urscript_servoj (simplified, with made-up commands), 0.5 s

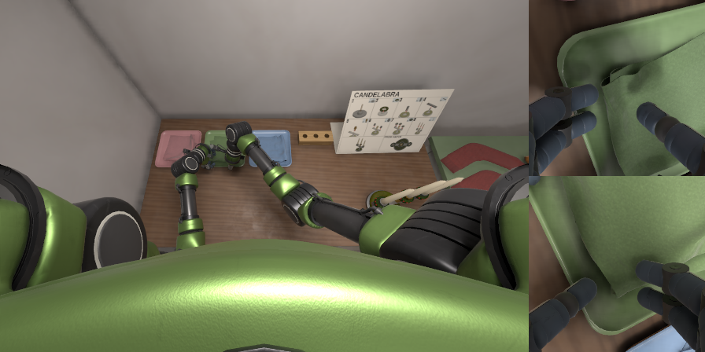R joints -37 21 70 26 -97 49, 500 146 43, 33 15 -93, 92 -27 28, 30, tips 0 -24 146, 12 22 147, -12 23 146. L joints 12 -13 105 36 -44 135, 499 248 42, 29 -8 -95, 91 -27 31, 29, tips 0 24 146, 12 -22 147, -12 -23 147. Torso joints 651. Base. Head 0 69. Camera 89 1 871, 36 0 -93, 0 -100 0
right: servoj([-0.6525, 0.3749, 1.2281, 0.4568, -1.6910, 0.8599])
right: rq_move(195)
right: set_thumb([0.000, -0.024, 0.146])
right: set_index([0.012, 0.022, 0.147])
right: set_middle([-0.012, 0.023, 0.146])
left: servoj([0.2170, -0.2308, 1.8369, 0.6289, -0.7615, 2.3622])
left: rq_move(196)
left: set_thumb([0.000, 0.024, 0.146])
left: set_index([0.012, -0.022, 0.147])
left: set_middle([-0.012, -0.023, 0.147])
set_torso([0.651])
set_base([0.000, 0.000, 0.0000])
set_head([-0.0016, 1.1994])

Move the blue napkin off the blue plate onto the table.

right: servoj([-0.6539, 0.3686, 1.2495, 0.4579, -1.7041, 0.8677])
right: set_index([0.012, 0.023, 0.146])
right: set_middle([-0.012, 0.024, 0.147])
left: servoj([0.2162, -0.2355, 1.8539, 0.6208, -0.7711, 2.3734])
left: rq_move(197)
left: set_index([0.012, -0.023, 0.146])
left: set_middle([-0.012, -0.022, 0.147])
set_torso([0.656])
set_base([0.000, 0.000, -0.0001])
